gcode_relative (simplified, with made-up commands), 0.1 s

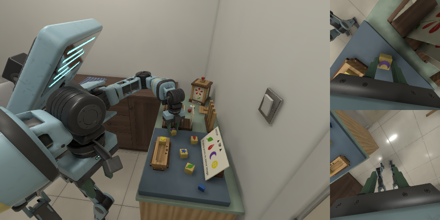R 404 -59 261, 0 0 -100, 0 -100 0, 46. L 395 438 63, 0 -1 -100, 64 77 0, 37. Base. Camera 632 -199 617, -35 77 -53, 90 44 4

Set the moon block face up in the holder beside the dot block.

T2 G91 G1 X0.0 Y0.0 Z0.0 A0.0 B0.0 C0.0 S29.3
